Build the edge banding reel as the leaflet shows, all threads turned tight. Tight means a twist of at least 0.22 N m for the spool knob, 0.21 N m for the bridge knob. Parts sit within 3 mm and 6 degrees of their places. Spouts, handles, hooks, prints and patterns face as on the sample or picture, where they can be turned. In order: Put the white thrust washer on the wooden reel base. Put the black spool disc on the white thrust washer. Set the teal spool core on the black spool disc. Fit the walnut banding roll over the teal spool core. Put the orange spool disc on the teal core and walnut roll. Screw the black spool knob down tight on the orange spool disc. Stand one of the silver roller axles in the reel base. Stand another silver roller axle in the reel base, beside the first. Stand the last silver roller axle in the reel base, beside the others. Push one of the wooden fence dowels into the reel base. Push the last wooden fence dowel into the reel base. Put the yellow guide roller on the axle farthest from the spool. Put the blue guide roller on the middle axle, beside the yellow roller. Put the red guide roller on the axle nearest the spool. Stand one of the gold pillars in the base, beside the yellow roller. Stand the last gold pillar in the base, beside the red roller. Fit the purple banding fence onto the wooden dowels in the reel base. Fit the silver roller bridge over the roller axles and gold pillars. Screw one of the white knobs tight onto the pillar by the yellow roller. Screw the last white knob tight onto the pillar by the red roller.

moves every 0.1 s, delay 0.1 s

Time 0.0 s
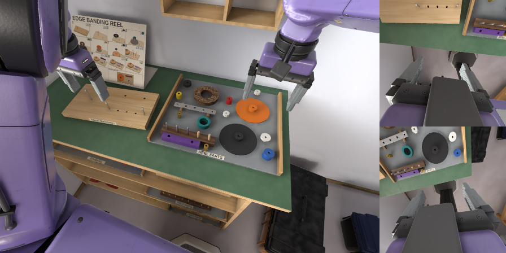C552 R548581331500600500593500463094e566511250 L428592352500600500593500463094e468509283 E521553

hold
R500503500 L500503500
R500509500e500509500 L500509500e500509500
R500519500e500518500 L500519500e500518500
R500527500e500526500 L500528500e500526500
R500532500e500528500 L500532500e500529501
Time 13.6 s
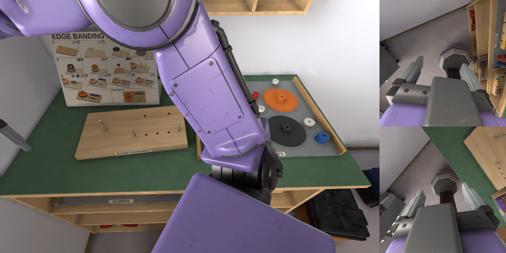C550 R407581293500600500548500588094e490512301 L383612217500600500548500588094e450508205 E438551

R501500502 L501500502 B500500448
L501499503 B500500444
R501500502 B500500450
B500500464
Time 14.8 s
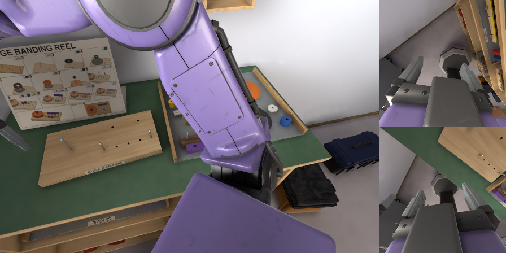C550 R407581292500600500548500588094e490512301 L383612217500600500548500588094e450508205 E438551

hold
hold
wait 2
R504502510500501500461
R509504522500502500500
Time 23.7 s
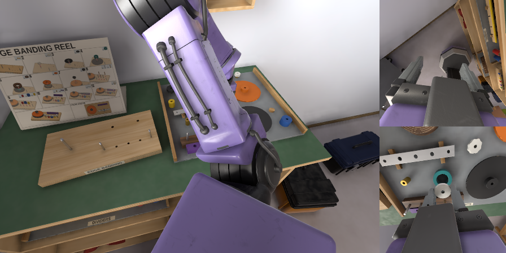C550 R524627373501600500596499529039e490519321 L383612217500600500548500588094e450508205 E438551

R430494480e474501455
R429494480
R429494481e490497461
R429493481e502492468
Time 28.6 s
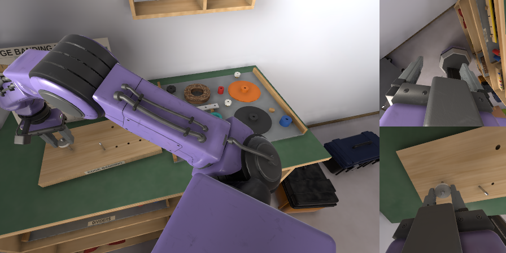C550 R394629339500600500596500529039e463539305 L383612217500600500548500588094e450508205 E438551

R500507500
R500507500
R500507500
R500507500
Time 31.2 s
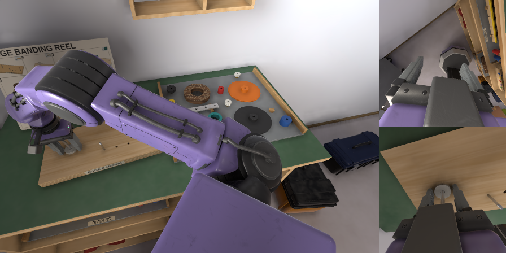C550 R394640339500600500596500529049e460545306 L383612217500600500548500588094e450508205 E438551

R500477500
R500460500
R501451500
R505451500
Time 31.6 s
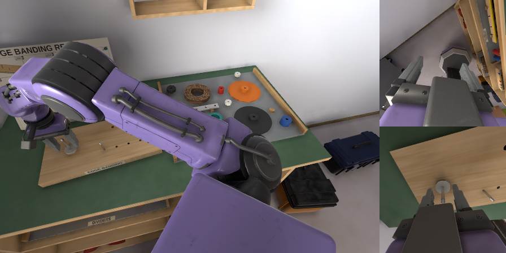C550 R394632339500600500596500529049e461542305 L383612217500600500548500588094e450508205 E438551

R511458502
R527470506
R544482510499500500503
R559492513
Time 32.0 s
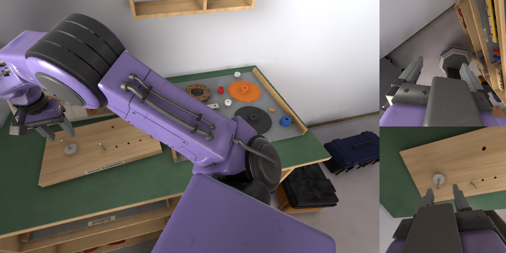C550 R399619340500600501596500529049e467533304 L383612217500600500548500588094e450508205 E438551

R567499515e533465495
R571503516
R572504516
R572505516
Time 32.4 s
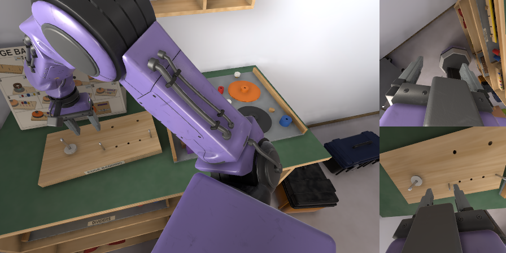C550 R420618345499600500596501529052e477521302 L383612217500600500548500588094e450508205 E438551

R573505516
R573505516
R573505516
R572505516
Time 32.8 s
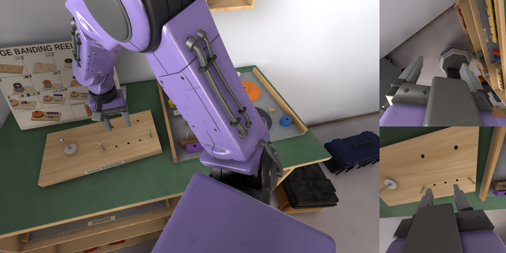C550 R444619350499600500596501529052e489513303 L383612217500600500548500588094e450508205 E438551

R572505517
R572505517
R572506517
R573506516
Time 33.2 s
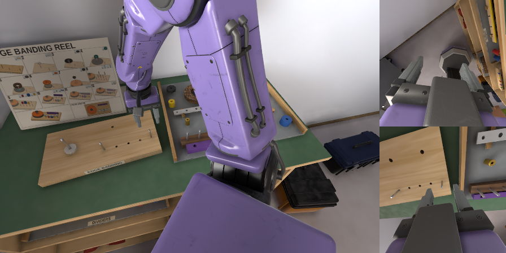C550 R467621355499600500596501529052e501508306 L383612217500600500548500588094e450508205 E438551

R573505516e527494505
R573505516e517496501
R572505516e507498500
R572505517e501501503
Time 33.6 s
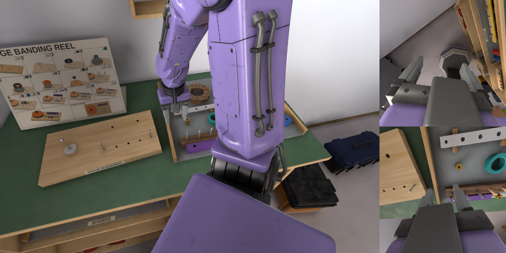C550 R491623360499600499596501529052e511505308 L383612217500600500548500588094e450508205 E438551

R572504518e498502507
R573504518e497504512
R574504518e497506518
R574504518e498508523
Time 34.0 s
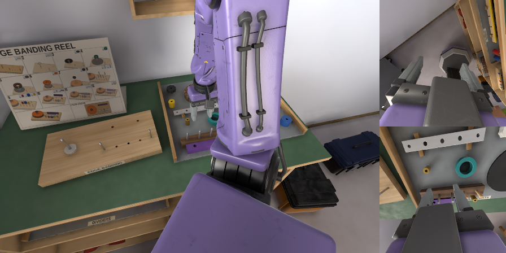C550 R514625365499600499596502529052e512506310 L383612217500600500548500588094e450508205 E438551

R574504518e499511528
R574504518e500514531
R574504518e502517535
R574505518e504520538
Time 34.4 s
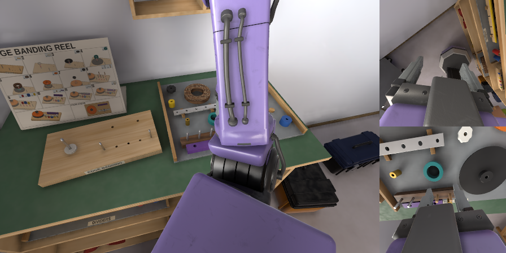C550 R538626370498600499596502529052e513509319 L383612217500600500548500588094e450508205 E438551

R573505518e510522539
R566509516e512524538
R555513514e515523534
R538516509501500498500
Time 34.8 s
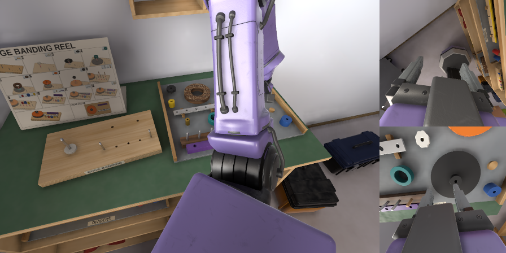C550 R560629375498600499596502528052e516515331 L383612217500600500548500588094e450508205 E438551

R522516506
R509511503
hold
hold
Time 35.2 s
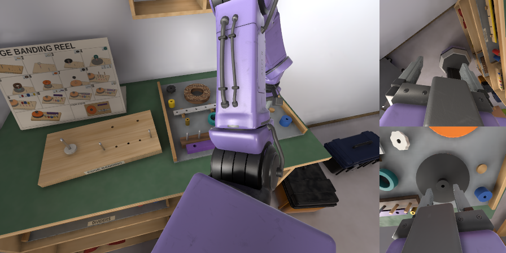C550 R567634376500600500596500529052e521521338 L383612217500600500548500588094e450508205 E438551

hold
R501506501
R502512501
R502517501
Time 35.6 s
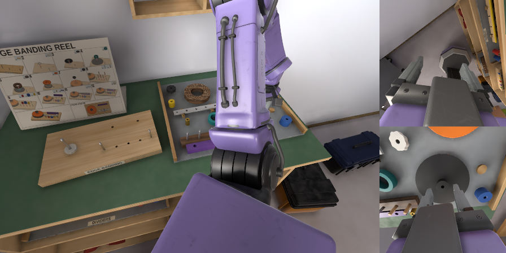C550 R567635377500600500596500528052e521521338 L383612217500600500548500588094e450508205 E438551

R501518500
R500516500
R500513500
R500508500
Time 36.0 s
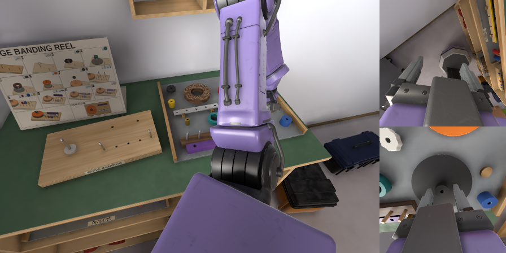C550 R568641377500600500596500528052e523523341 L383612217500600500548500588094e450508205 E438551

hold
hold
R500500500500500500460
R500500500500500500460
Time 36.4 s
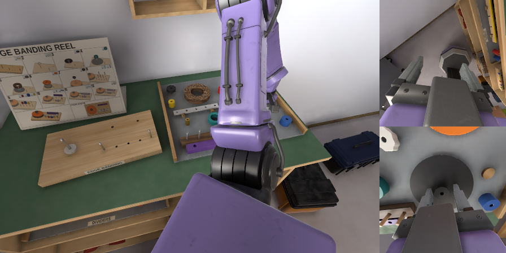C550 R568642377500600500596500528052e524524342 L383612217500600500548500588094e450508205 E438551

R500499500500500500460
R500499500500500500490
R500499500500500500490
R500499500500500500490
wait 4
Re496502502
Re491504504
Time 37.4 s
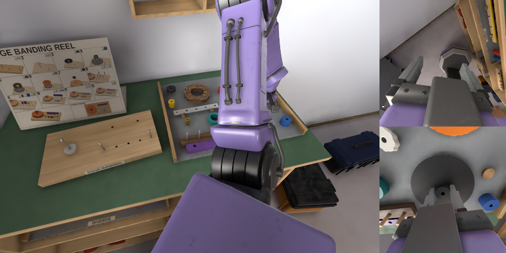C550 R568642377500600500596500528035e524524342 L383612217500600500548500588094e450508205 E438551

Re486507506
R500494500e484504503
R500483500e484498496
R500469499e484489488
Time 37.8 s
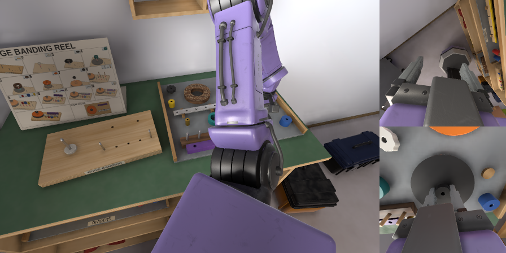C550 R568642377500600500596500528035e521526343 L383612217500600500548500588094e450508205 E438551

R500455499e483484481
R497450498e482482478
R491454497e480483477
R478464495e475485475
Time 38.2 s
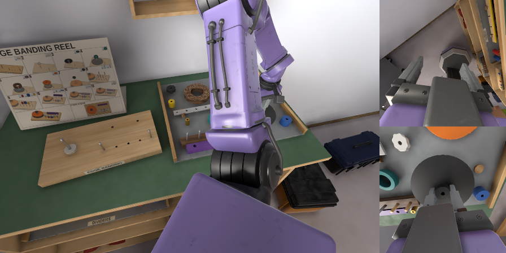C550 R567630377500600500596500528035e515522338 L383612217500600500548500588094e450508205 E438551

R461474491e467487471
R445483487e460489466
R434490485e457491462
R430494483e457494460
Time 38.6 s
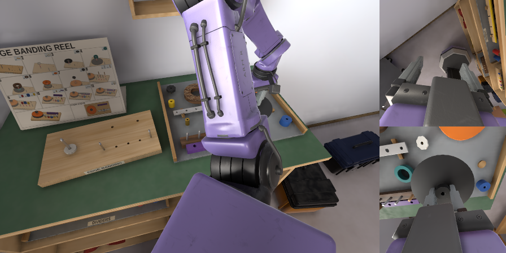C550 R557620375500600500596500528035e505517329 L383612217500600500548500588094e450508205 E438551

R429496483e459497458
R428497483e463499455
R428497483e470499454
R428497483
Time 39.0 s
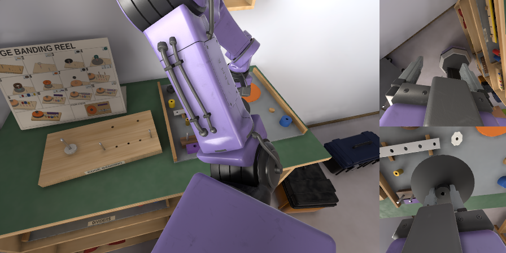C550 R534618370501600500596499528035e491516315 L383612217500600500548500588094e450508205 E438551

R428496483
R428497483
R428497483e492499460
R428497483e504494466
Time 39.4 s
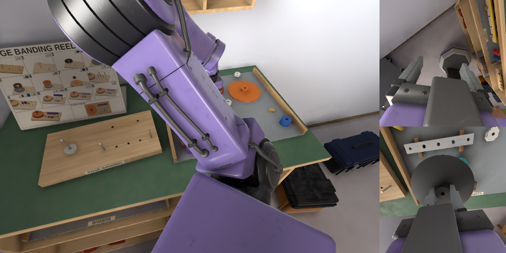C550 R511617365501600500596499528035e482516300 L383612217500600500548500588094e450508205 E438551

R428497483e513489474
R428496483e517488483
R427496484e517489491
R426496484e515491498
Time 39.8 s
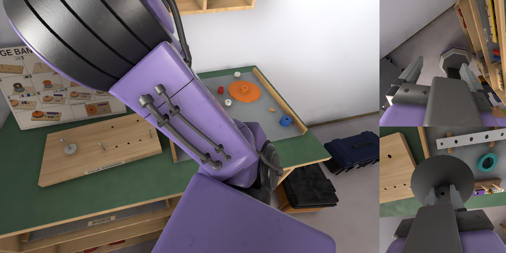C550 R487616359501600500596499528035e483514290 L383612217500600500548500588094e450508205 E438551

R426496484e512493505
R426496484e508495510
R426496484e503498514
R426496483e497502516
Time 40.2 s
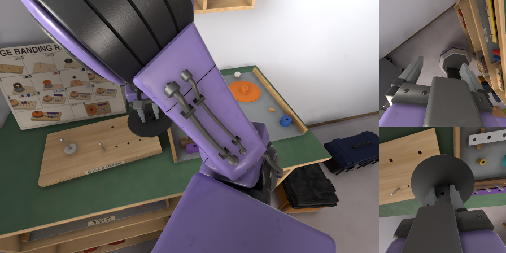C550 R464615355502600500596499528035e487512290 L383612217500600500548500588094e450508205 E438551

R426496483e490507515
R426496483e486511515
R426496483e481515514
R426496483e479518516
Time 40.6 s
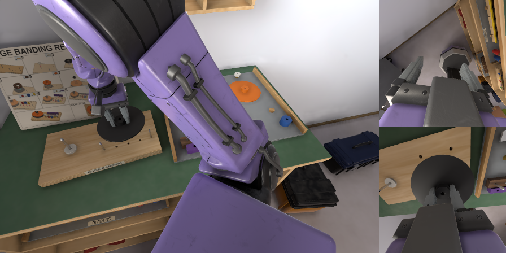C550 R440615349501600500596499528035e484514295 L383612217500600500548500588094e450508205 E438551

R426496484e476521516
R427496484e473526514
R428497484e470531512
R433501484e471534515
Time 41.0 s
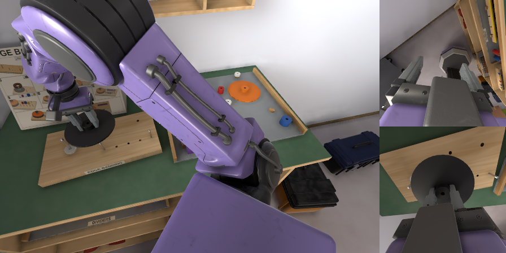C550 R417614344501600500596499528035e476521300 L383612217500600500548500588094e450508205 E438551

R441506486e474535515
R456511490
R474514495
R487512498
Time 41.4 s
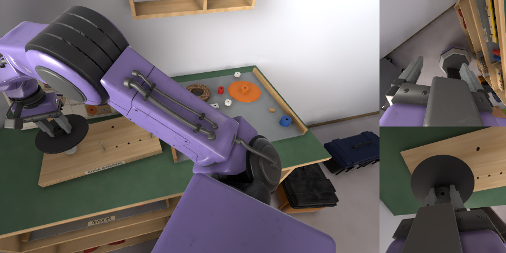C550 R397615340501600500596499528035e467532304 L383612217500600500548500588094e450508205 E438551

R496507500
hold
hold
hold
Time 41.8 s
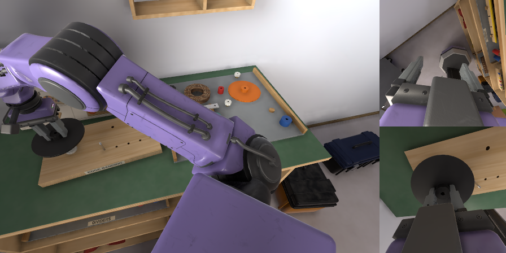C550 R394619339500600500596500528035e465536305 L383612217500600500548500588094e450508205 E438551

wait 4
R500500499
R500501498
R500503498
R500504499
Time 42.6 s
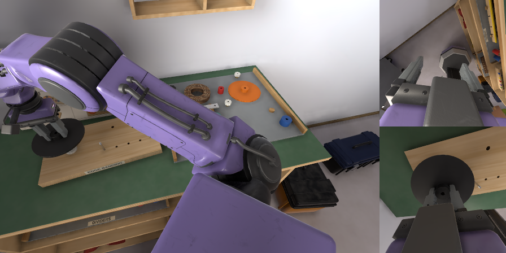C550 R394619339500600500596500528035e465536305 L383612217500600500548500588094e450508205 E438551

R500506500
R500506500
R500507500
R500507500
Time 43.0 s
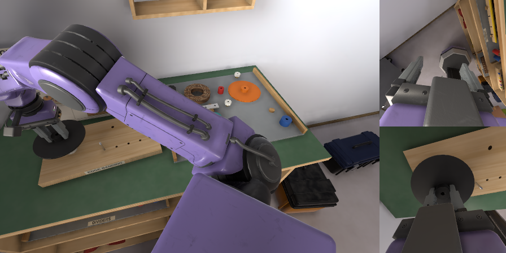C550 R394621339500600500596500528035e464536305 L383612217500600500548500588094e450508205 E438551

R501507500
R500507500
R500507500
R500506499
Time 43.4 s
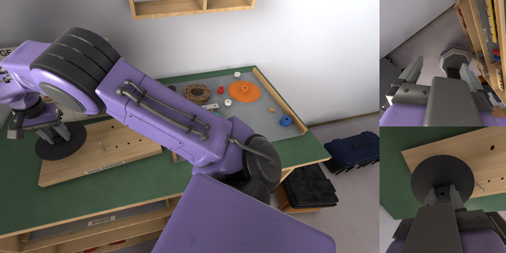C550 R394623339500600500596500528035e464537305 L383612217500600500548500588094e450508205 E438551

R500507500
R500507500
R500507500
R500507500
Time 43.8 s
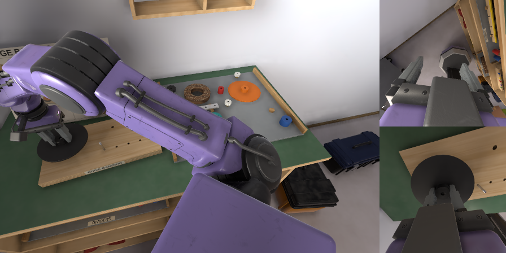C550 R394626339500600500596500528035e463538305 L383612217500600500548500588094e450508205 E438551

R500507500
R500507500
R500507500
R500506500
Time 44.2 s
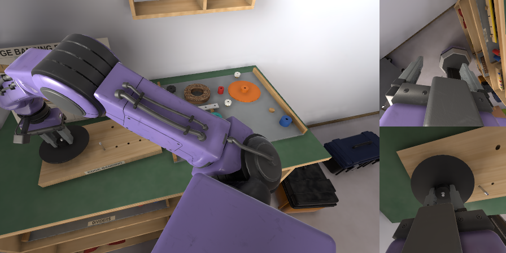C550 R394628339500600500596500528035e463539306 L383612217500600500548500588094e450508205 E438551

R500506500
R500507500
R500507500
R500507500
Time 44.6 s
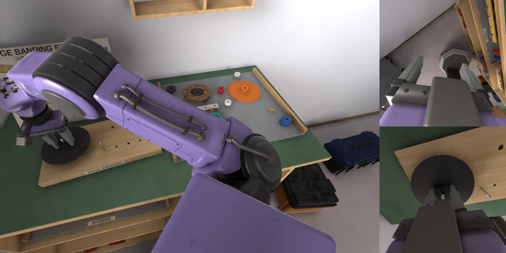C550 R394631339500600500596500528035e462540306 L383612217500600500548500588094e450508205 E438551

R500507500
R500507499
R500507499
R500507500
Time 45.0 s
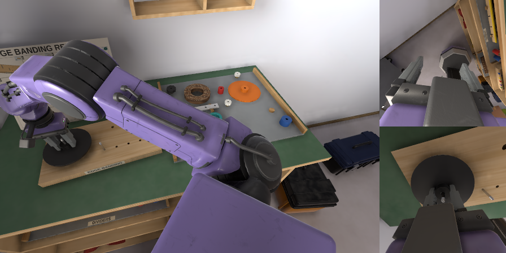C550 R394633339500600500596500528035e462542306 L383612217500600500548500588094e450508205 E438551

R500507500
R500507500
R500505500
R500503500
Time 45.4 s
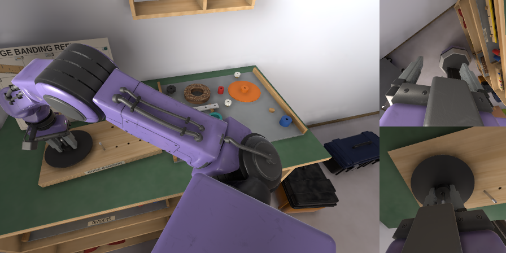C550 R394636339500600500596500528035e461543306 L383612217500600500548500588094e450508205 E438551

hold
hold
R500501500500500500510
hold
hold
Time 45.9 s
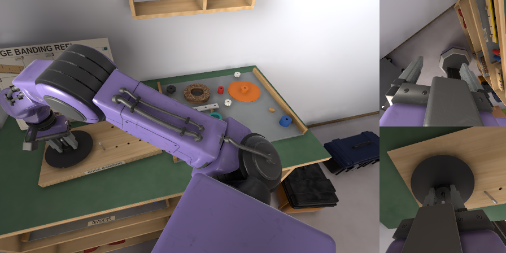C550 R394636339500600500596500528046e461543306 L383612217500600500548500588094e450508205 E438551

hold
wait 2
R500489500
R500478500
R500464500
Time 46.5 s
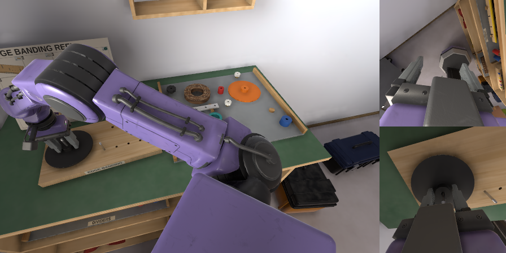C550 R394635339500600500596500528045e461543306 L383612217500600500548500588094e450508205 E438551

R502458500
R509459502
R519467505
R536479510
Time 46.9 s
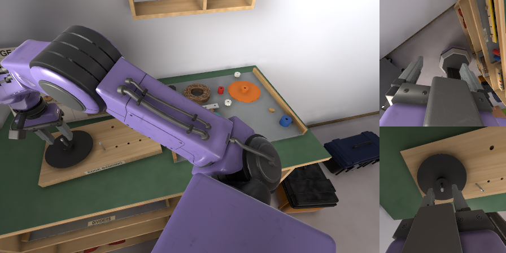C550 R395622339500600500596500528045e464537305 L383612217500600500548500588094e450508205 E438551

R551489515500500500528
R562496518
R567501519
R568503519
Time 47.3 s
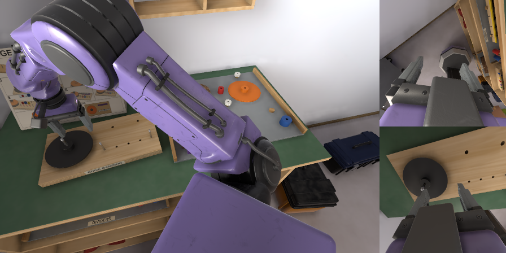C550 R411618344499600500596501528073e473525304 L383612217500600500548500588094e450508205 E438551

R569504519
R568504519
R569504519
R568504519
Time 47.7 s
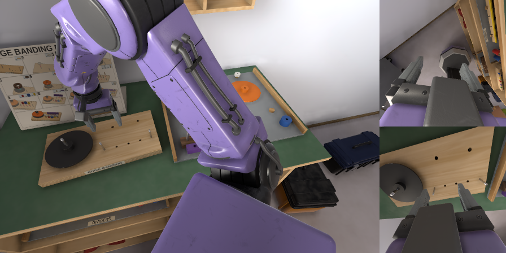C550 R433619350499600500596501528073e484516306 L383612217500600500548500588094e450508205 E438551

R568505519
R568505519
R568505519
R568505519
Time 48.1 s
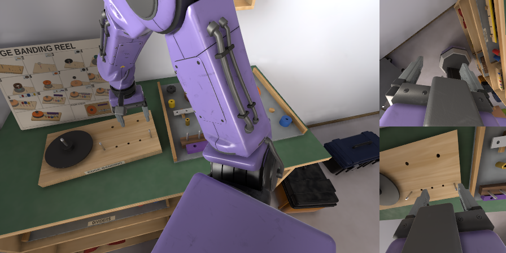C550 R456621356499600500596501529073e496510308 L383612217500600500548500588094e450508205 E438551

R568505519
R568505519
R568506519e527496508
R568507519e518498505
